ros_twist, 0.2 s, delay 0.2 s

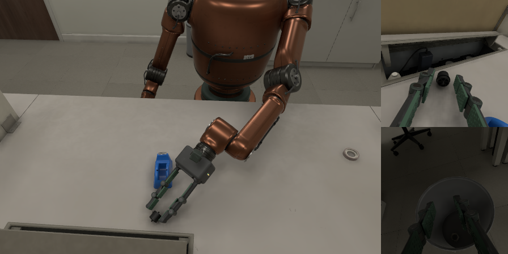R 623 -438 378, 79 2 -61, 1 -100 -1, 40. L 908 -234 779, 69 -59 -42, -65 -76 0, 42. Camera 1215 -127 1405, -70 -5 -71, -6 100 -1

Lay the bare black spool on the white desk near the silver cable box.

right_twist: {linear: {x: -0.136, y: 0.010, z: 0.062}, angular: {x: 0.29, y: 0.02, z: 0.14}}
right_gripper: {position: 0.040}
left_twist: {linear: {x: -0.058, y: 0.047, z: 0.110}, angular: {x: 0.00, y: 0.00, z: 0.00}}
left_gripper: {position: 0.042}
